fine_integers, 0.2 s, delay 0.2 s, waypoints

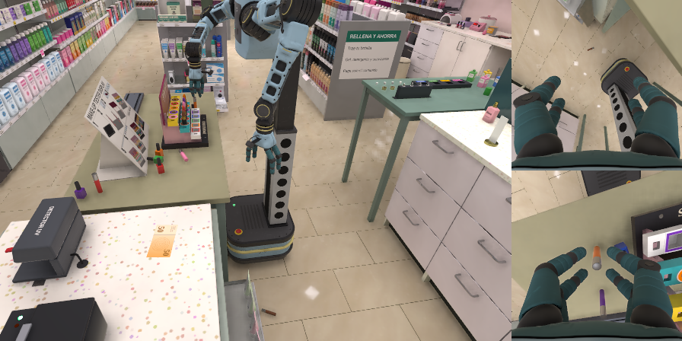R 312 -190 1007, 0 0 -100, 26 97 0, 27, tips 18 -22 131, 19 22 131, -19 22 131, -19 -22 131. L 85 477 986, 0 0 -100, 64 -77 0, 100, tips 18 58 131, 19 -58 131, -19 -57 131, -19 58 131. Base. Camera 286 1383 1610, -15 -80 -58, -99 17 3
31242,-19009,100693,4115,31134,-31,2704,1849,-2158,13122,1857,2166,13126,-1857,2161,13107,-1857,-2161,13128,8504,47715,98551,29524,10719,-82,9950,1826,5818,13130,1857,-5752,13099,-1857,-5749,13131,-1857,5780,13111,0,0,0

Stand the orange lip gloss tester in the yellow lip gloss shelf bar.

31174,-19030,99135,4120,31127,-31,2638,1849,-2113,13131,1857,2122,13122,-1857,2088,13097,-1857,-2114,13118,8486,47676,98570,29521,10718,-82,9977,1831,5833,13127,1857,-5782,13093,-1857,-5779,13124,-1857,5772,13078,-1,5,3
